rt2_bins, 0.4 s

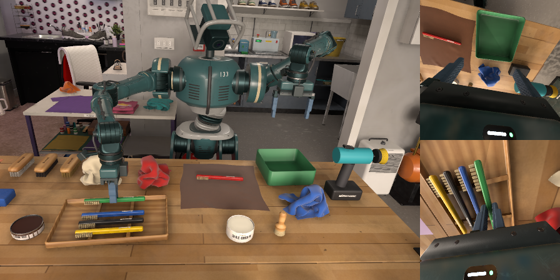R 621 -295 56, 9 -1 -100, -99 -11 -8, 12. L 393 282 266, 0 0 -100, 0 100 0, 110. Base. Camera 1350 -55 604, -90 5 -43, 3 100 6

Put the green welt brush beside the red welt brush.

0 123 135 150 128 128 128 239 128 128 128 128 128 128 0 128 128 128
